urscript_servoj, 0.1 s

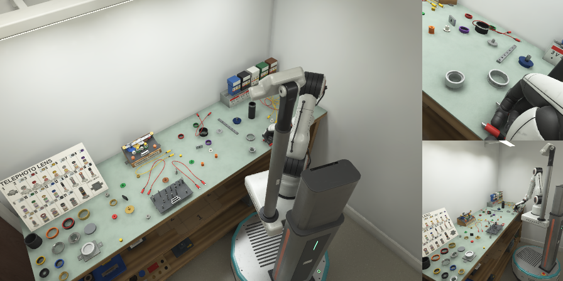R joints 38 20 136 52 51 -136, 418 -86 817, -11 19 -98, 84 54 1, 6, tips 24 47 154, 25 87 156, 9 62 106, -14 57 93, -30 56 84. Torso joints 513. Base. Camera -634 518 2110, 68 -15 -72, -28 -96 -7
servoj([0.6666, 0.3441, 2.3681, 0.9030, 0.8957, -2.3787])
rq_move(245)
set_thumb([0.024, 0.047, 0.154])
set_index([0.025, 0.087, 0.156])
set_middle([0.009, 0.062, 0.106])
set_ring([-0.014, 0.057, 0.093])
set_little([-0.030, 0.056, 0.084])
set_torso([0.513])
set_base([0.000, 0.000, 0.0000])

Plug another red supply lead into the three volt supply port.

servoj([0.6645, 0.3451, 2.3672, 0.9031, 0.8926, -2.3765])
rq_move(248)
set_thumb([0.024, 0.049, 0.155])
set_index([0.026, 0.084, 0.157])
set_ring([-0.014, 0.056, 0.093])
